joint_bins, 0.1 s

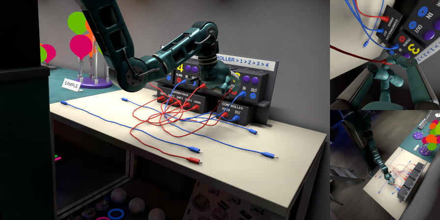R joints 26 19 105 -1 -107 -13, 564 -221 159, 79 -25 -55, 56 -7 83, 21, tips 0 30 107, 11 6 150, -12 7 150. Torso joints 685. Base. Camera -373 -567 367, 80 52 -29, 56 -82 8

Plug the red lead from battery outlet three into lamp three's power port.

127 136 117 128 125 115 35 128 128 128 128 128 128 128 128 128 128 128 128 128
